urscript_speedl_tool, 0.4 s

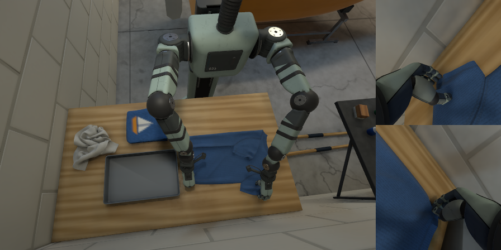R 43 969 60, 1 100 -1, 11 -1 -99, 0, tips 14 41 102, 19 47 106, 3 45 105, -10 39 102. L 384 963 15, 0 100 -3, -11 3 99, 42, tips 12 -12 105, 17 -67 105, 3 -66 105, -11 -67 102. Base. Camera 982, 3 94 35, 100 -3 0

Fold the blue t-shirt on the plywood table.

speedl(in_tool([0.000, 0.000, 0.000, 0.00, 0.00, 0.00]), a=5) # right
rq_move(255) # right
set_thumb([0.000, 0.000, 0.000]) # right
set_index([0.000, 0.000, 0.000]) # right
set_middle([0.000, 0.000, 0.000]) # right
set_ring([0.000, 0.000, 0.000]) # right
speedl(in_tool([0.001, 0.000, 0.014, 0.00, 0.00, 0.00]), a=5) # left
rq_move(122) # left
set_thumb([0.000, 0.000, 0.000]) # left
set_index([0.000, 0.000, 0.000]) # left
set_middle([0.000, 0.000, 0.000]) # left
set_ring([0.000, 0.000, 0.000]) # left
set_base([0.000, 0.000, 0.000])
